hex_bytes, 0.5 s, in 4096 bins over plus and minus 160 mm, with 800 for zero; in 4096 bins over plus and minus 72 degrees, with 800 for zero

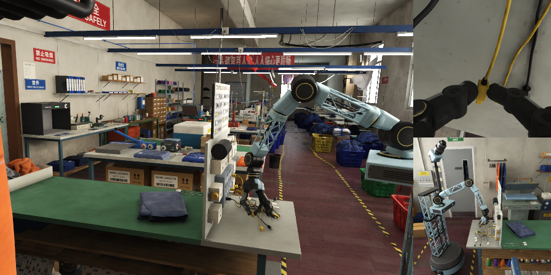R 264 628 1498, -2 96 -28, 99 5 12, 9, tips 0 -17 175, 30 95 176, 0 15 177, -30 94 177. Base. Camera 702, 0 15 99, 100 -3 0

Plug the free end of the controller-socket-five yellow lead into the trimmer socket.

87190F59C75D7E25A7FFF80081E7F88008008008007D27ED8008017F3800800800
